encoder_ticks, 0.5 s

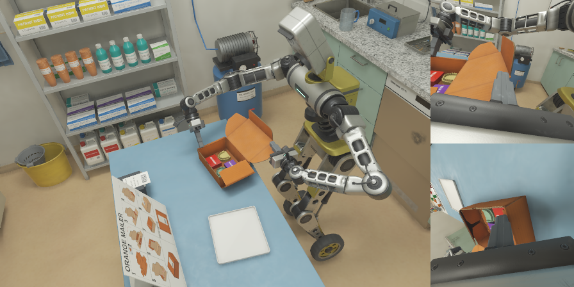R joints 71 29 -64 60 105 -78 -160, 569 -104 87, -2 66 -75, 5 -75 -66, 0. L joints 18 74 -51 129 -15 36 -115, 286 86 137, 6 -100 -1, -100 -6 -7, 0. Torso joints 399. Base. Camera 758 1111 1165, -16 -73 -66, -95 30 -11
2854,2377,1322,2727,3247,1157,231,0,2257,2891,1473,3521,1876,2455,736,0,399,0,0,2048

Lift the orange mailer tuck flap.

2847,2367,1314,2715,3239,1161,227,5,2363,2890,1452,3514,1873,2457,971,0,398,0,0,2048
